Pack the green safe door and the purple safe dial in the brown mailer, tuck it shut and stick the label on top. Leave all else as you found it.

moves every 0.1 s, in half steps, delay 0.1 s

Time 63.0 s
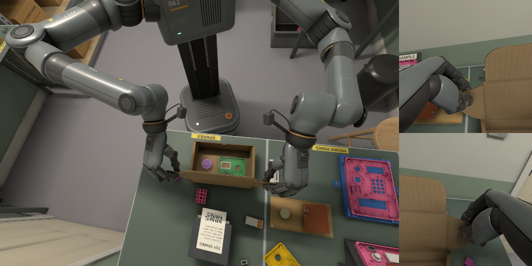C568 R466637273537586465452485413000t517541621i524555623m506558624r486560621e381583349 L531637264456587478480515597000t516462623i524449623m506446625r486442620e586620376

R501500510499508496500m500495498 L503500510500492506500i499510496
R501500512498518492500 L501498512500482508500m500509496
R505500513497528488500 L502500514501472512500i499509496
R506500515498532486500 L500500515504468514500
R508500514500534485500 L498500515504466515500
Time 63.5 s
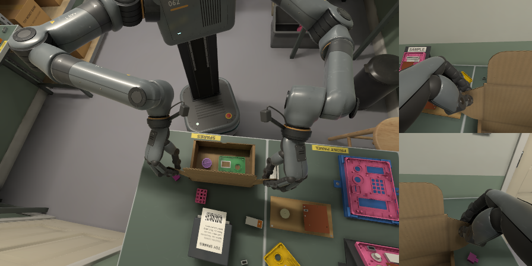C568 R466637276537582456436489424000t517540622i524554623m506558624r486560621e383585346 L531637267453583469460511591000t516463623i524450623m506447625r486442620e589620379

R510502516498536486500 L494500518502466516500
R514502515496536486500 L492500518502466514500
R518500514496534486500 L488500518503466512500
R519500511497532488500 L484500517501468512500
R521500511495530489500 L479500516499470511500
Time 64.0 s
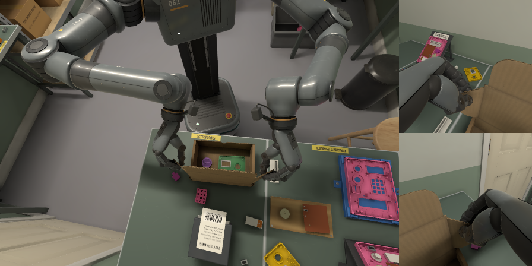C568 R469637279530577444414496449000t517541621i524555623m506557623r486559621e392588339 L530637271455578456433504574000t515462622i524449624m506447624r486443620e588622379

R525500510494526491500 L477500516497474511500t505483494e483518492
R526500506494520493500e546498478 L475500515496480509500
R528500503495514495500i499489496m500496499e543496481 L472500513496486507500
R527500501493508496500e535498485 L471498509495492505500
R525502502493504496500e530494488 L471500508495496505500t502484494i499513494m500505498r500501500
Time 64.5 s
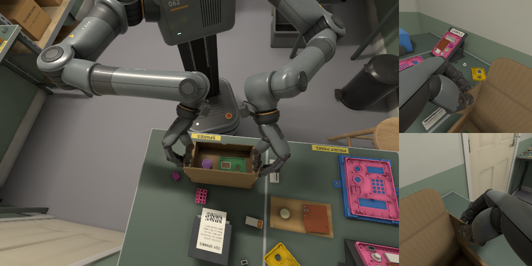C568 R475637280523572435406500467000t518542622i525558625m506555623r487557620e403589333 L526637274459572444420501560000t518462623i524446625m506449623r487444620e585625378

R522504507491500498500t501513495m500499500r500499500e525492492 L474504513495500503500i499512495
R522506515490498501500e527488493 L478508520492502502500
R522514527488496501500e525490493 L483514531492504502500
R520522538484494502500e529488492 L488522540490506503500
R517532543482490503500e531488492 L490528542490510503500t499485494r500501500
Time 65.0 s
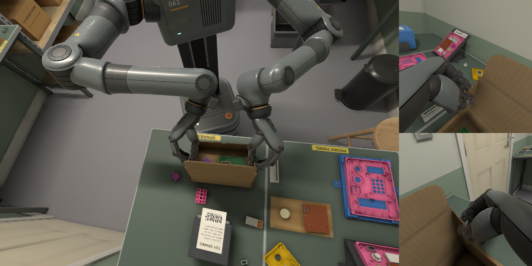C568 R478639285521564426405495469000t520542622i525562625m506556624r487556620e409586331 L524640279459567438418504558000t519462623i524443625m506449624r487445620e587629382

R515538542485488504500t498512495r500499500e535486493 L492536541492514502500
R513544536487484505500e533490493 L495544536494518500500
R510548530490478509500e534492495 L496548532495522497500
R508550525493474512500e530486496 L496548526496526493500
R506548517495472514500e531484498 L496546517497530490500
